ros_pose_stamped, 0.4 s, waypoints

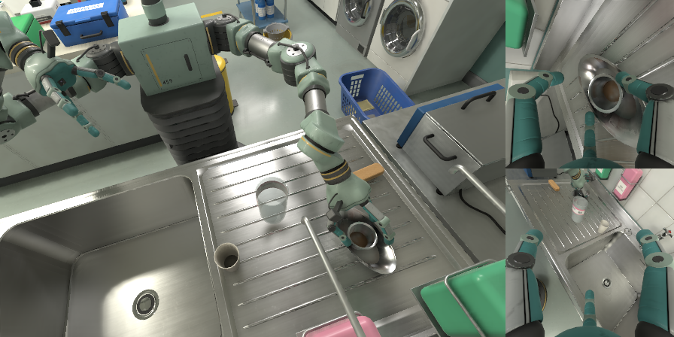R 436 -163 290, 62 57 -54, 60 -79 -13, 142, tips 0 -82 147, 71 41 147, -71 41 147. L 821 335 70, 69 27 -67, -3 -91 -40, 87, tips 0 52 146, 44 -26 146, -45 -26 146. Camera 940 72 626, -56 10 -82, 30 95 -9
right_pose: {position: {x: 0.4363, y: -0.1628, z: 0.2900}, orientation: {x: -0.841, y: -0.253, z: -0.431, w: 0.207}}
right_gripper: {position: 0.1421}
right_thumb: {thumb_x: 0.0000, thumb_y: -0.0818, thumb_z: 0.1467}
right_index: {index_x: 0.0707, index_y: 0.0408, index_z: 0.1467}
right_middle: {middle_x: -0.0707, middle_y: 0.0408, middle_z: 0.1467}
left_pose: {position: {x: 0.8210, y: 0.3354, z: 0.0696}, orientation: {x: -0.909, y: 0.093, z: -0.363, w: 0.185}}
left_gripper: {position: 0.0874}
left_thumb: {thumb_x: 0.0000, thumb_y: 0.0515, thumb_z: 0.1464}
left_index: {index_x: 0.0444, index_y: -0.0257, index_z: 0.1463}
left_middle: {middle_x: -0.0452, middle_y: -0.0260, middle_z: 0.1464}

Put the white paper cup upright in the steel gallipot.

right_pose: {position: {x: 0.4362, y: -0.1630, z: 0.2900}, orientation: {x: -0.841, y: -0.253, z: -0.431, w: 0.207}}
left_pose: {position: {x: 0.8138, y: 0.3274, z: 0.0860}, orientation: {x: -0.909, y: 0.093, z: -0.363, w: 0.185}}
left_gripper: {position: 0.0876}
left_thumb: {thumb_x: 0.0000, thumb_y: 0.0512, thumb_z: 0.1464}
left_index: {index_x: 0.0434, index_y: -0.0247, index_z: 0.1463}
left_middle: {middle_x: -0.0442, middle_y: -0.0250, middle_z: 0.1464}
